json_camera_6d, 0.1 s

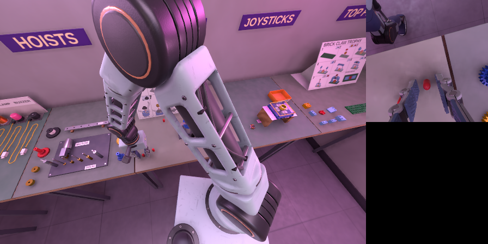R -203 164 670, 0 56 83, -98 17 -12, 34. Camera 1520, 0 -56 -83
{"arm": {"position": [-0.203, 0.164, 0.670], "rotation": [0.206, 0.812, -0.546, -0.979, 0.170, -0.116], "gripper": 0.034}}

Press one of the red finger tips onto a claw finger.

{"arm": {"position": [-0.203, 0.164, 0.670], "rotation": [0.206, 0.813, -0.545, -0.979, 0.169, -0.116], "gripper": 0.034}}
